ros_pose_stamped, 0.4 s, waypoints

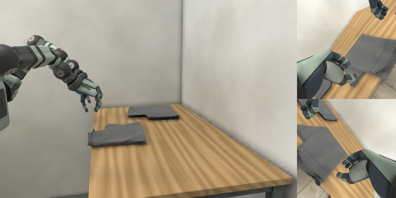R 520 -44 171, 2 7 -100, 99 15 3, 23, tips 13 21 104, 17 57 105, 3 57 105, -11 58 102. L 515 141 170, 4 -6 -100, -99 16 -5, 27, tips 13 -20 104, 17 -59 105, 4 -59 105, -11 -59 102. Base. Camera 630 -1078 419, 13 97 -20, 99 -14 -1
right_pose: {position: {x: 0.5198, y: -0.0437, z: 0.1706}, orientation: {x: -0.649, y: -0.759, z: -0.036, w: 0.016}}
right_gripper: {position: 0.0234}
right_thumb: {thumb_x: 0.0129, thumb_y: 0.0213, thumb_z: 0.1045}
right_index: {index_x: 0.0175, index_y: 0.0575, index_z: 0.1051}
right_middle: {middle_x: 0.0035, middle_y: 0.0570, middle_z: 0.1047}
right_ring: {ring_x: -0.0109, ring_y: 0.0579, ring_z: 0.1019}
left_pose: {position: {x: 0.5147, y: 0.1408, z: 0.1699}, orientation: {x: 0.646, y: -0.763, z: 0.036, w: 0.006}}
left_gripper: {position: 0.0269}
left_thumb: {thumb_x: 0.0128, thumb_y: -0.0195, thumb_z: 0.1045}
left_index: {index_x: 0.0173, index_y: -0.0589, index_z: 0.1050}
left_middle: {middle_x: 0.0035, middle_y: -0.0591, middle_z: 0.1054}
left_ring: {ring_x: -0.0105, ring_y: -0.0592, ring_z: 0.1024}
base: {forward: 0.0000, left: 0.0000, turn_left: 0.000}

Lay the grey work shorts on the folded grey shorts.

right_pose: {position: {x: 0.5307, y: -0.0492, z: 0.1840}, orientation: {x: -0.654, y: -0.756, z: -0.022, w: 0.020}}
right_thumb: {thumb_x: 0.0130, thumb_y: 0.0211, thumb_z: 0.1045}
right_index: {index_x: 0.0174, index_y: 0.0571, index_z: 0.1050}
right_middle: {middle_x: 0.0035, middle_y: 0.0571, middle_z: 0.1047}
right_ring: {ring_x: -0.0109, ring_y: 0.0580, ring_z: 0.1018}
left_pose: {position: {x: 0.5242, y: 0.1467, z: 0.1822}, orientation: {x: 0.649, y: -0.761, z: 0.021, w: 0.013}}
left_gripper: {position: 0.0267}
left_thumb: {thumb_x: 0.0128, thumb_y: -0.0196, thumb_z: 0.1045}
left_index: {index_x: 0.0177, index_y: -0.0597, index_z: 0.1054}
left_middle: {middle_x: 0.0032, middle_y: -0.0598, middle_z: 0.1056}
left_ring: {ring_x: -0.0106, ring_y: -0.0594, ring_z: 0.1024}
